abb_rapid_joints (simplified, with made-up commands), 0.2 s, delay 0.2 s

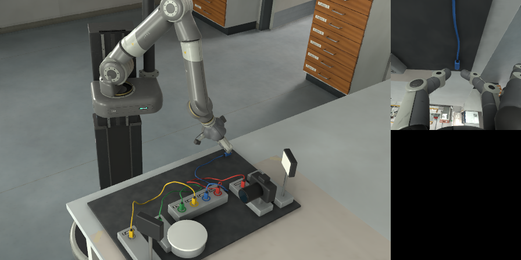R joints -65 35 -17 131 -71 -37 -50, 285 429 64, -11 48 -87, -96 -28 -4, 21, tips 0 -23 176, 30 124 157, 0 21 178, -30 123 158. Torso joints 889. Base. Camera 1839 -154 1285, -79 23 -57, 25 97 4
MoveAbsJ [-64.7,35.0,-16.6,131.0,-70.7,-37.2,-50.2], v10, fine, tool0;
g_MoveTo 21.1;
Set_thumb [0.0,-23.3,175.6];
Set_index [30.3,124.5,157.2];
Set_middle [0.0,21.0,178.3];
Set_ring [-30.3,123.4,158.3];
Set_torso [888.9];
Set_base [0.0,0.0,0.0];

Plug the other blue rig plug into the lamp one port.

MoveAbsJ [-64.5,35.8,-16.4,131.0,-68.8,-37.8,-51.9], v20, fine, tool0;
g_MoveTo 22.1;
Set_thumb [0.0,-24.3,175.8];
Set_index [30.3,124.5,157.4];
Set_middle [0.0,21.6,178.6];
Set_ring [-30.3,124.0,157.7];
